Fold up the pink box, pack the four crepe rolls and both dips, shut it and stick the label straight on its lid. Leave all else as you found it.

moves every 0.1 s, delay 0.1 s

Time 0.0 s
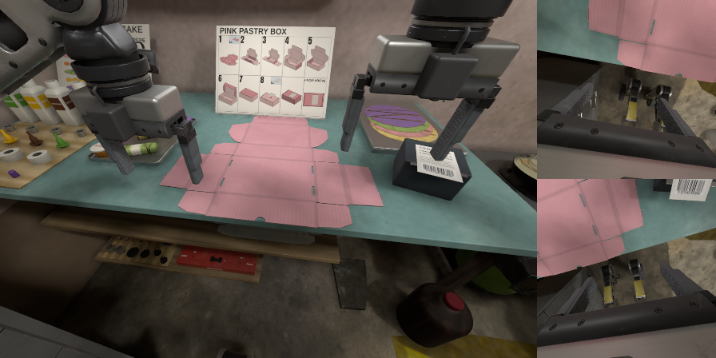C541 R544541309500600500598500481110e601518278 L459554311500600500598500481110e396531296

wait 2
L501500502501500499500
L503500504502500498500
L505501506503499497500
L507501509504499496500e498498498
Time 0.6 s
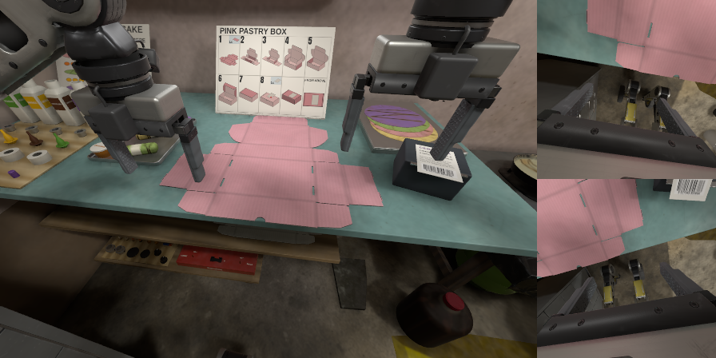C541 R544541309500600500598500481110e601518278 L460554312502600502598498481110e396531296

L509500512505500494500e498495497
L510499514506500493500e496496496
L512499517508500492500e496497496
L513498521510500491500e496499496
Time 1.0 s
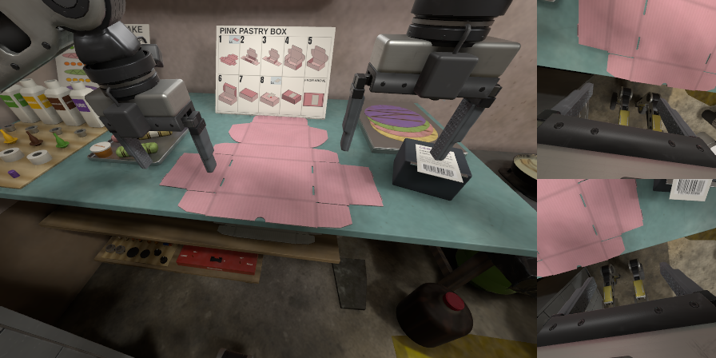C541 R544541309500600500598500481110e601518278 L464554318511599510598491482110e395530295

L513496524511500490500e495499495
L513494527513501490500e495499495
L513491530515501490500e494497494
L513489532517502489500e494498493
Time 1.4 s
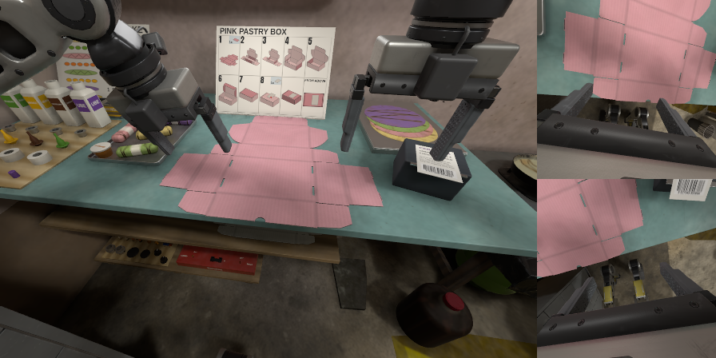C541 R544542309500600500598500481110e601519278 L471552331527591530595479477110e393529292

L512484533519503489500e493498492
L510480534521503490500e493498492
L509476534523504490500e493497491
L508473534525506491500e492497490
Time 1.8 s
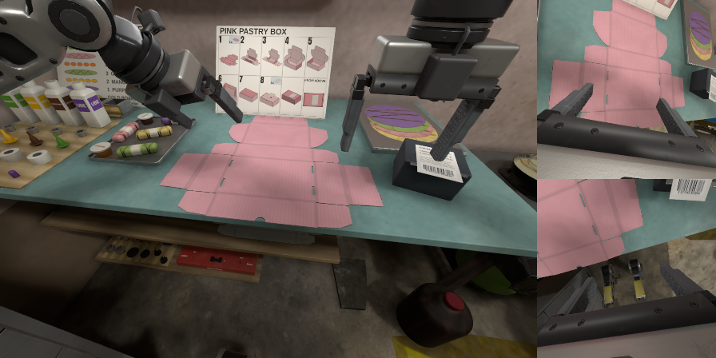C541 R544542309500600500598500481110e601518278 L475544344541576551591474467110e391528290

L506469532526507493500e492496490
L505464528529508494500e493496490
L504461524531509496500e492500490
L504458519534510499500e495498492
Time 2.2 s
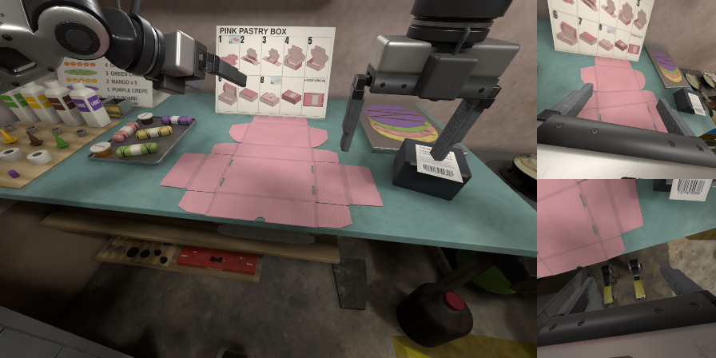C541 R544542309500600500598500481110e601518278 L478528358556541572582486445110e387526285

L506456513537512503500e496496493
L510455505541514509500e497496495
L515456498546515514500e500496499
L521459490552516520500e502495502
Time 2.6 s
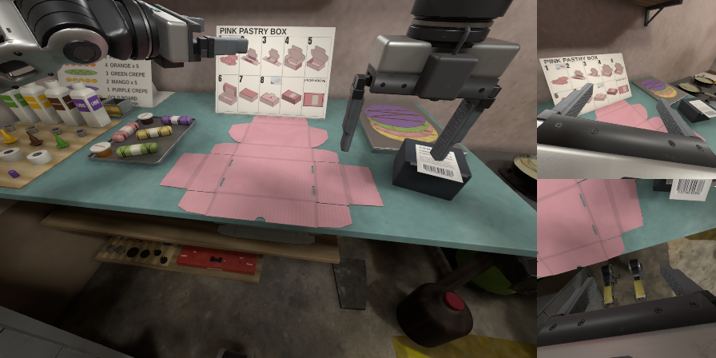C541 R544541309500600500598500481110e601518278 L483508361569502572567535435110e386524283

L528465481557516525500
L531473474559515528500
L532483470559513528500
L532493468559513527500
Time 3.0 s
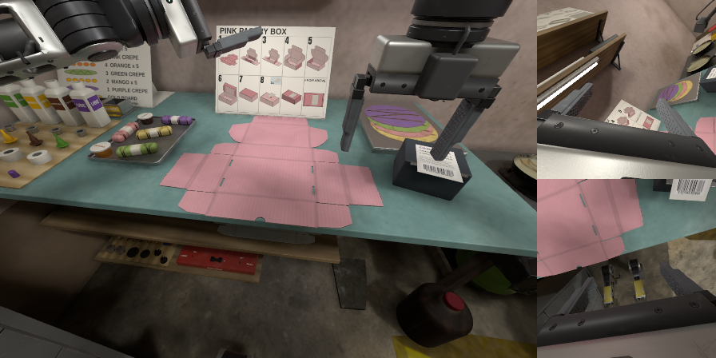C541 R544541309500600500598500481110e601518278 L494497353585482549533591476110e388521285

L531503468558513527500e511488510
L528511468557513526500e512482508
L524518469557514524500e512484508
L519525472555516522500e513486508
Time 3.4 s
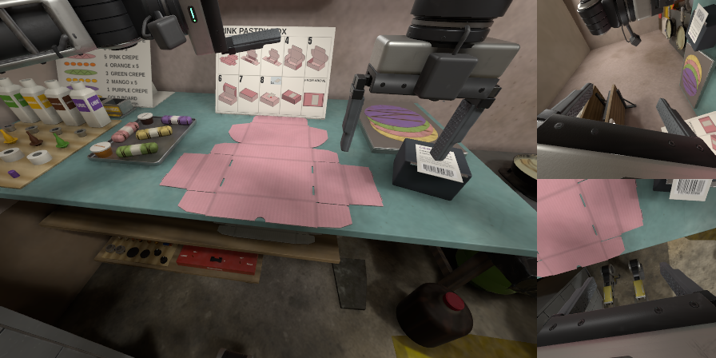C541 R544542309500600500598500481110e601518278 L508501337599494512497575566110e394514291

L514531475553519522500e513485507
L508536479552520522500e513485506
L502539483549522521500e513484505
L496539488545524520500e513484504
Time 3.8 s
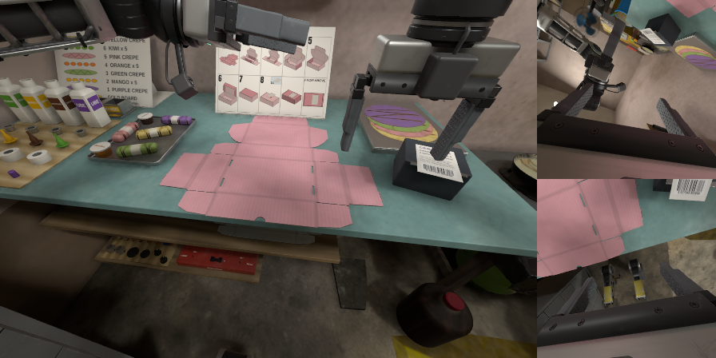C541 R544541309500600500598500481110e601518278 L512516327596527489510505599110e400508293

L490538493542525520500e512485503
L485537497539525520500e512486503
L480535501535526520500e512486502
L476531505531526520500e512486501
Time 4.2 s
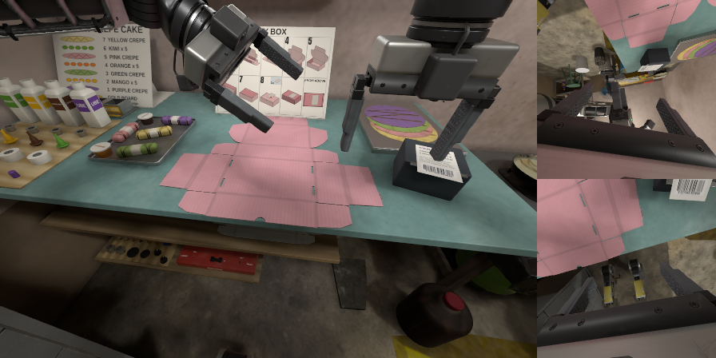C541 R544542309500600500598500481110e601518278 L507531325579559482546462580110e404503294

L474527508527526520500e511487500
L472522509523525519500e511488500
L471517510520523519500e510488499
L471513511517521518500e509489499
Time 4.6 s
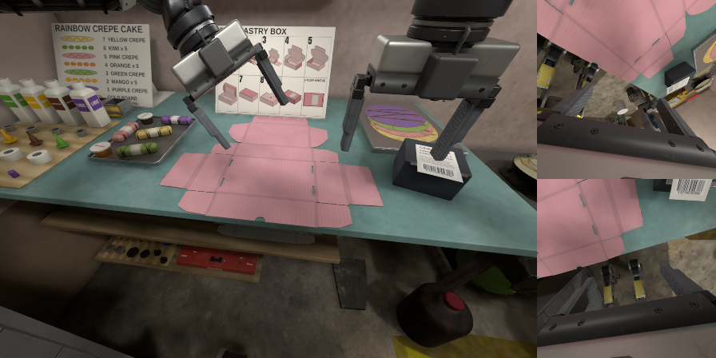C541 R544541309500600500598500481110e601518278 L493543330547587487585459532110e409496294

L471510512514520518500e509490499
L473506511511518517500e509491499
L475503510509516515500e508492499
L478501509507514514500e506493499
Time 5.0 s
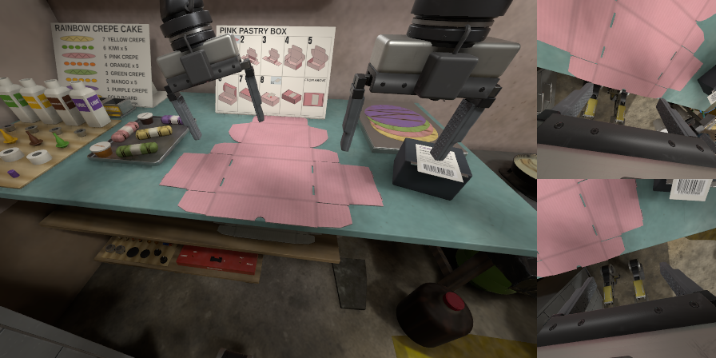C541 R544541309500600500598500481110e601518278 L482545334523597493597477504110e412493294

L480500508505511512500e506494499
L483499507504509510500
L487498505503508508500
L490498504502506506500
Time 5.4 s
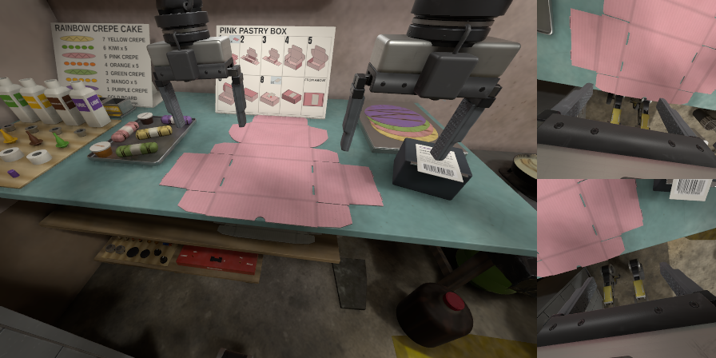C541 R544541309500600500598500481110e601518278 L473545338504600499599495484110e415491293

L493499503502503505500
hold
L499500500500501501500
hold
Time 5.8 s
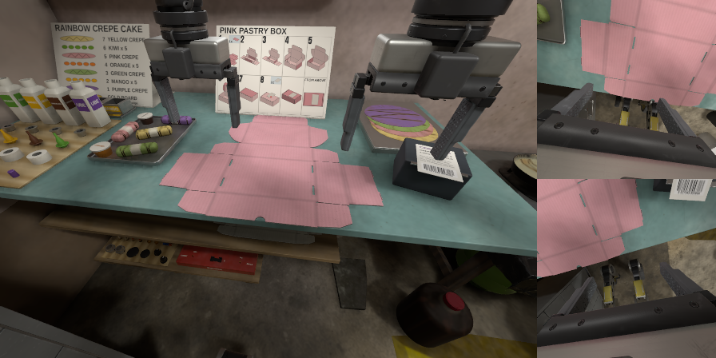C541 R544541309500600500598500481110e601518278 L472545338500600500598500481110e415490293

hold
hold
R500496500e500496500 L501496500e500494499
R500489500e500488500 L501488500e500487499
R500481500e500481500 L500480500e500481499
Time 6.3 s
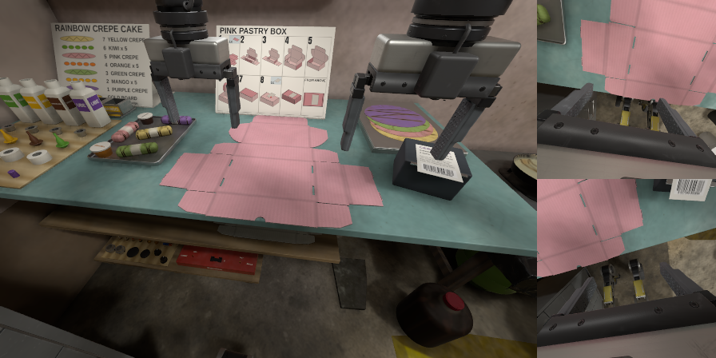C542 R544541309500600500598500481110e601517278 L472545338500600500598500481110e416489293

R500477500e499478500 L500477500e499479499
R500477500e499478500 L500477500e499479500
R500480500e500480500 L500481500e499480500
R500487500e501485500 L500488500e499484500
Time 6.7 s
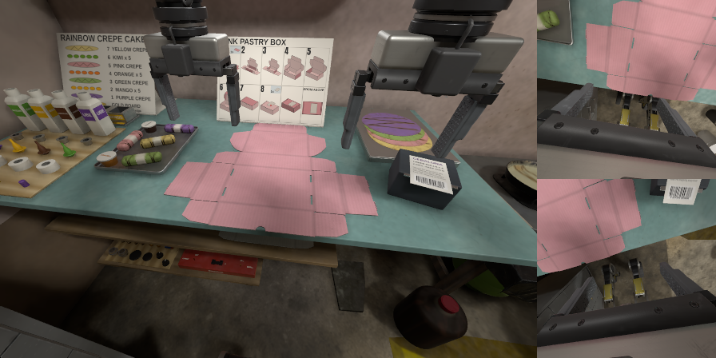C541 R544540309500600500598500481110e600518278 L472544338500600500598500481110e416490293

R500496500
hold
hold
hold
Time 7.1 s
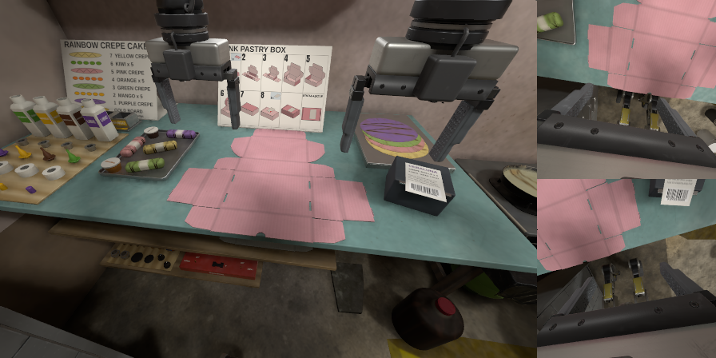C541 R544542309500600500598500481110e601519278 L472545338500600500598500481110e416490293

hold
B503500502
B513500511
B526500521
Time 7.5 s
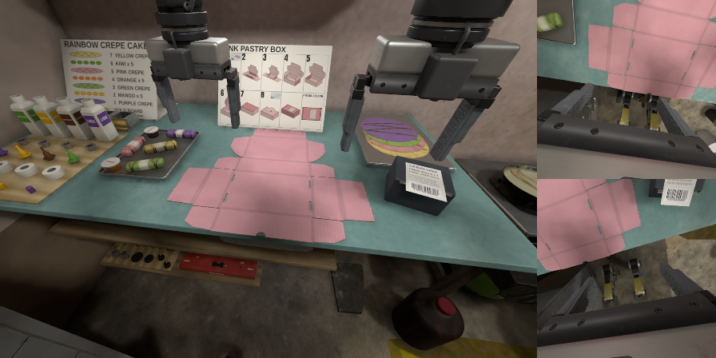C541 R544541309500600500598500481110e601518278 L472545339500600500598500481110e416490294

B532501526
L499501501 B527501521
L499499499 B513500510
hold
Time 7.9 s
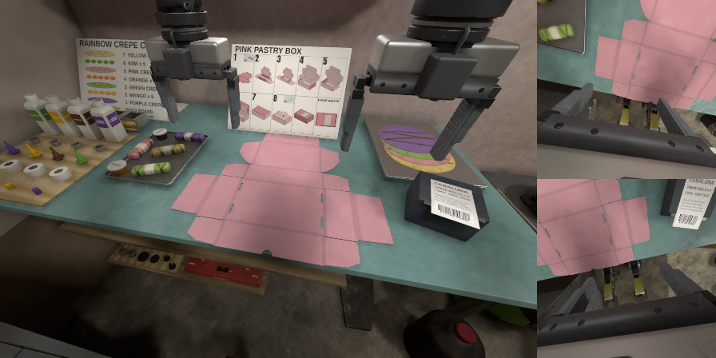C542 R544542309500600500598500481110e601518278 L471545338500600500598500481110e415490293

hold
hold
L500501501
hold
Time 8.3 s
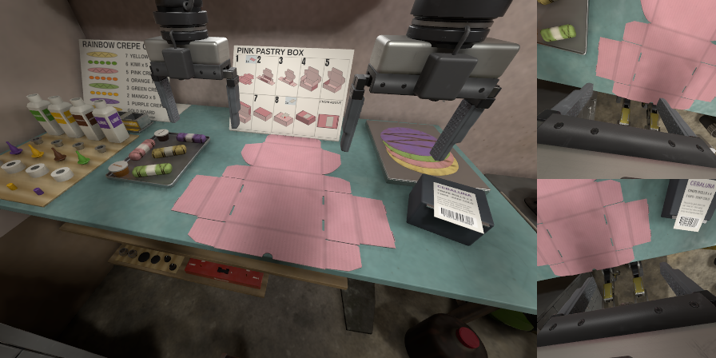C541 R544542309500600500598500481110e601518278 L471545338500600500598500481110e415490293

hold
hold
R491511496502500500500e501495498 L508508509
R480522490504500499486e501489496 L518517518
R472532486505500499500e496487499 L527526527
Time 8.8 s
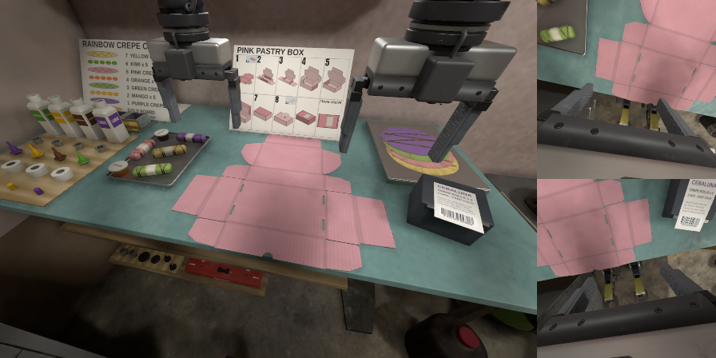C541 R541545308500600502598500481110e601516278 L474547341500600500598500481110e420491297

R466540483506501499465e489496507 L532532532500500500495
R463544481507501499500 L535537534
R461545480507500499473 L535542532501501499496
R462546480506500499500 L533546527
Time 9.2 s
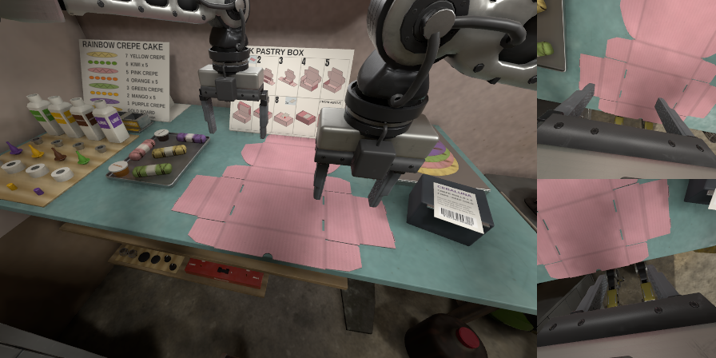C541 R528560301503599510598499480069e596516281 L486560353499600499598501481105e433497305

R463546480506500500473 L531548522501500500496
R467542480505500500500 L527545516
R472537482503500500484 L521539510501500499493
R478529486 L514527506
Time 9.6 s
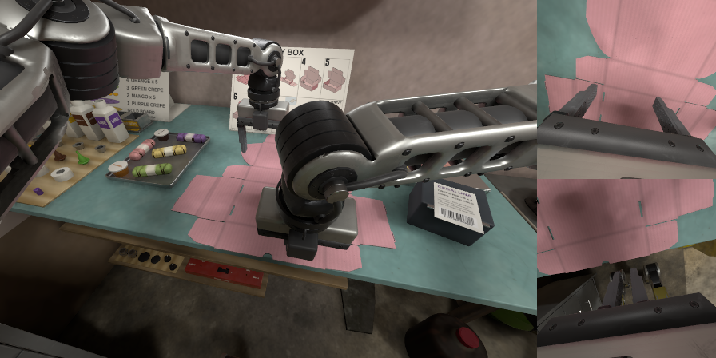C541 R510582291505598520598499480001e577524291 L501582363500600499598500480090e452515313

R485521490 L508516503
R493510495 L504507502
hold
R500500500 L500500500
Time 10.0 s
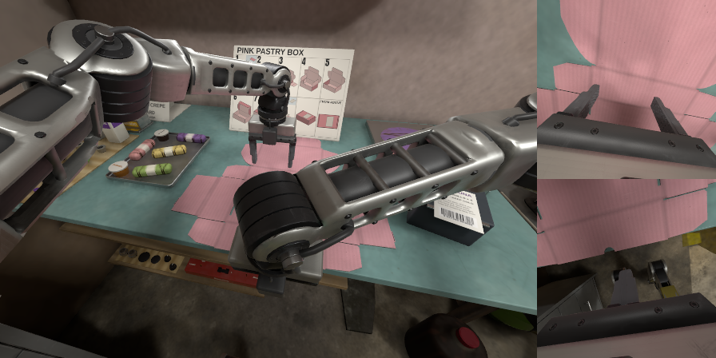C541 R505590288504598520598500480000e572528293 L504588364500600500598500480090e455518314

hold
R500500500 L500501500
L500508499
L500517498
L500520499
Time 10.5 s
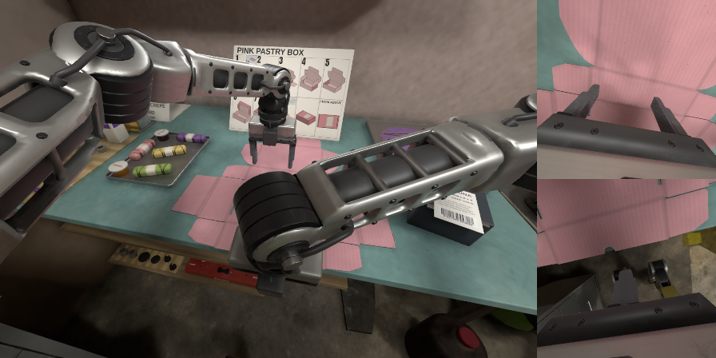C541 R505590288504598520598500480000e572528293 L504590364500600500598500480090e455519314

L500519499
L500515499
L500512499
L499507495
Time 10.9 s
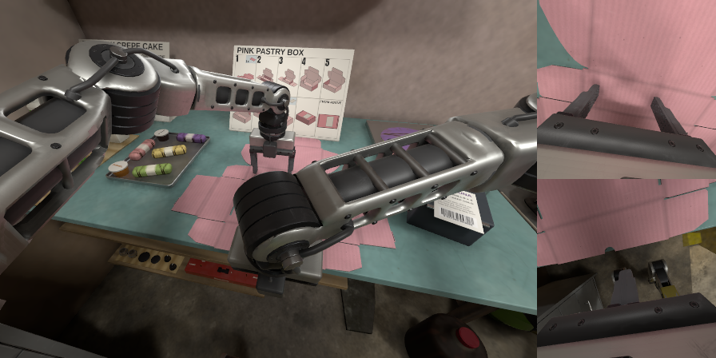C541 R505590288504598520598500480000e572528293 L504598364500600500598500480090e455523315

L498508489
L496508483
L496508480
L497508485498500500500
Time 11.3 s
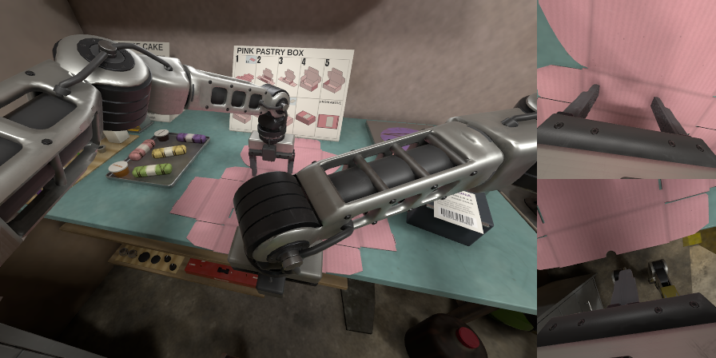C541 R505590288504598520598500480000e572528293 L503598361500600502598500480090e452520315

hold
hold
hold
R502508501
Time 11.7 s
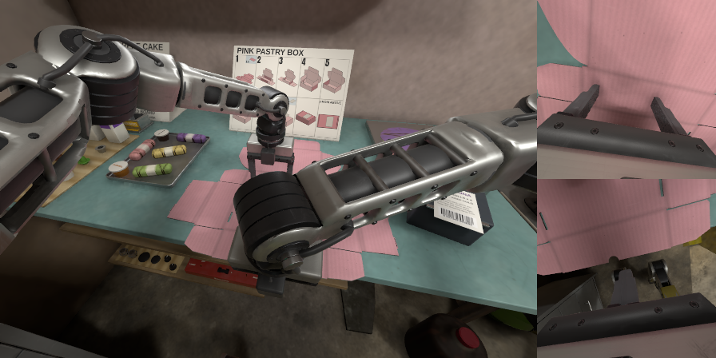C541 R505590288504598520598500480000e572528293 L503598358500600502598500480090e450519315

R504517502501499500500
R503525503502499500500
R502528503503499499500
R501522504505500499500
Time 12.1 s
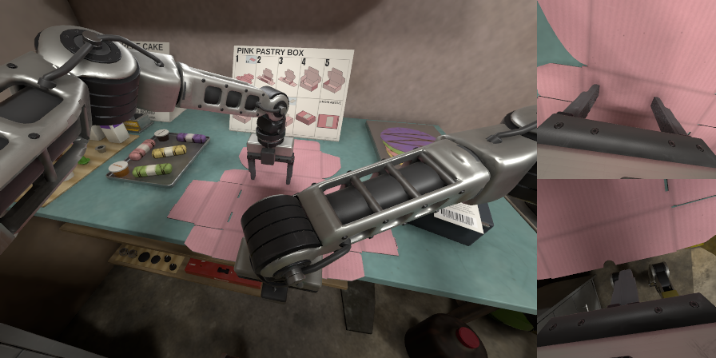C541 R506598289504597522598500481000e573531293 L503598358500600501598500480090e450519315

R501513507506500499500
R501506510506500499500
R502500511506500499500
R502492508505500499500
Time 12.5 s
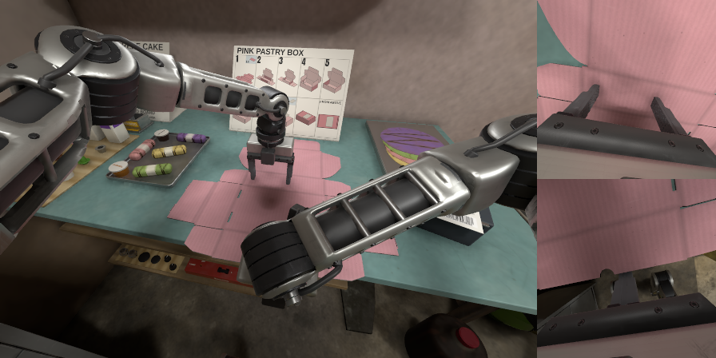C541 R507603292506595531598500481000e571534294 L503598358500600501598500480090e450519315

R501484505
R501476506500500500500
R502470508498500500500
R502462513496501501500
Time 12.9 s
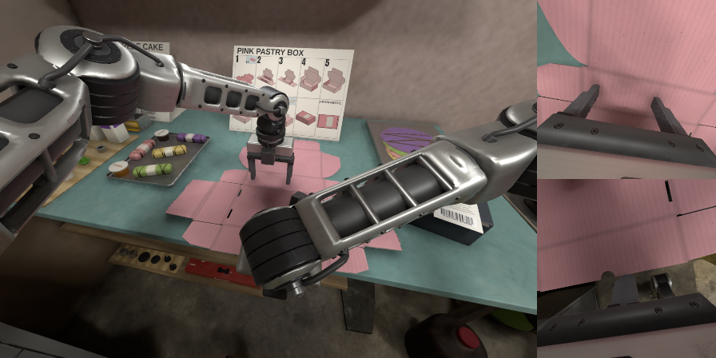C541 R507593294506595532598500482000e573528293 L503598358500600502598500480090e450519315

R503455518493501502500
R504453522492500502500
R505455525492500501500
R506458529494500501500
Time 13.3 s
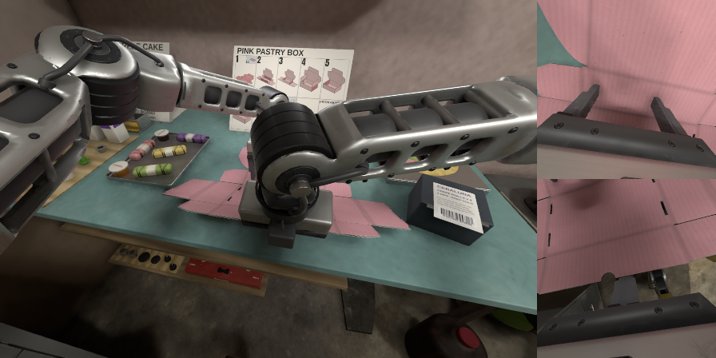C541 R508576300504597522598500481000e577521291 L503598358500600502598500480090e450519315

R506461534496500501500
R507466538
R507469539
R507466529
